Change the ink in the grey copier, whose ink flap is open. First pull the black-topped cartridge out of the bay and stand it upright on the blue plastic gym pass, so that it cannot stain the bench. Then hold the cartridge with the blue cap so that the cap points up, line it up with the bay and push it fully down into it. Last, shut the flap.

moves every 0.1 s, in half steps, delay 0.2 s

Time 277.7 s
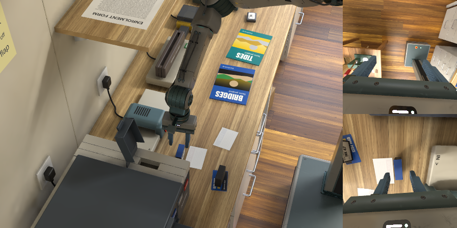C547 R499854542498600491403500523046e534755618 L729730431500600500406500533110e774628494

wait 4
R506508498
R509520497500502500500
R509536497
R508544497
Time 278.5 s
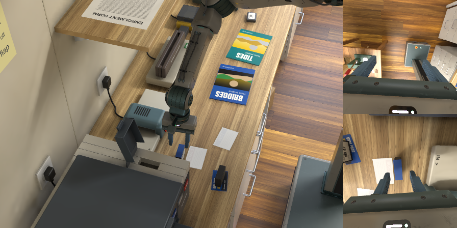C547 R499855542498600491403500523046e535757618 L729730431500600500406500533110e774628494

R506544500
R504536499
R503522501
R502510499
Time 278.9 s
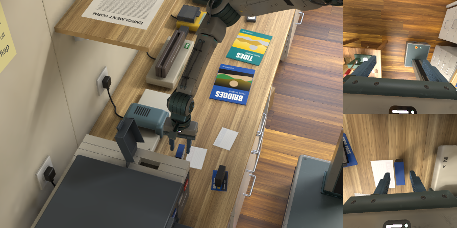C547 R500863541498600491403500524046e540766616 L729730431500600500406500533110e774628494

hold
R503498501500500500460
R503496501500500500460
R503496501500500500460
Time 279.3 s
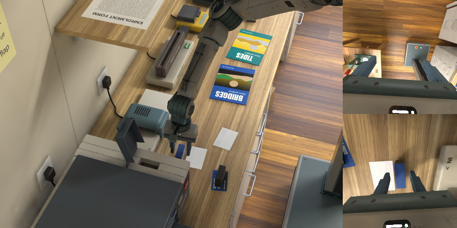C547 R500864541498600491403500524046e541768616 L729730431500600500406500533110e774628494

R501496502500500500462
R501498502
hold
hold
hold
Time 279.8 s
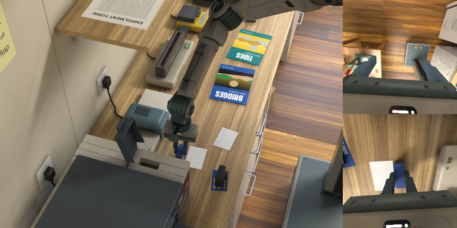C547 R500864541498600491403500524021e541768616 L729730431500600500406500533110e774628494

R503484501
R502470499501502502500
R504448492501510502500
R509432482500520500500
R513424470500532500500
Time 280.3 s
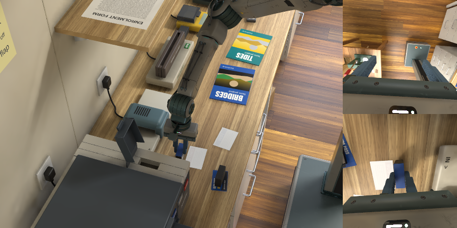C547 R500861541497600492403500525021e539765617 L728730431500600500406500533110e774628494

R517424463500540500500
R519426457500546500500
R519426456500548500500
R518426454500548500500
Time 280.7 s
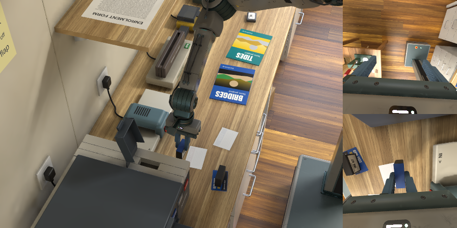C547 R502849535496600492410500544021e534757617 L729730431500600500406500533110e774628494

R517426456499550498500
R517426456499550498500
R519426456500550500500
R521428455500548500500
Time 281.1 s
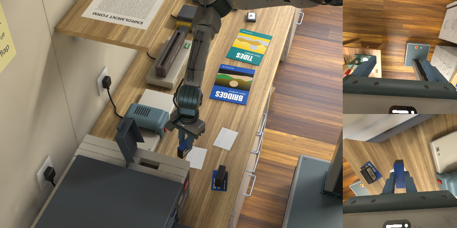C547 R505838528494600494425500567021e530752614 L729730431500600500406500533110e774628494

R519428456500548500500
R519428456500548500500
R517426456500550500500
R512428454500550500500
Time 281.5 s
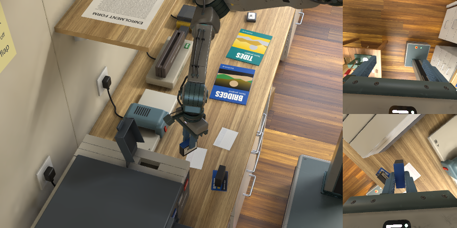C547 R508827521493600496446500584021e529753610 L729730431500600500406500533110e774628494

R502428455500550500500
R484436455500548500500
R466442457501548502500
R449456462500548500500
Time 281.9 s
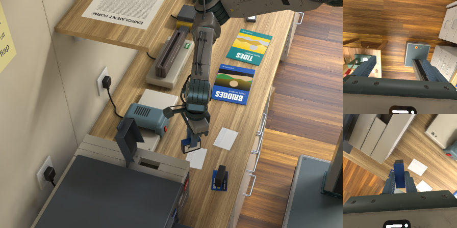C547 R508816513492600498471500596021e528757603 L729730431500600500406500533110e774628494

R436468467498548501500
R426482477498550501500
R421490480501550502500
R419494485501550502500
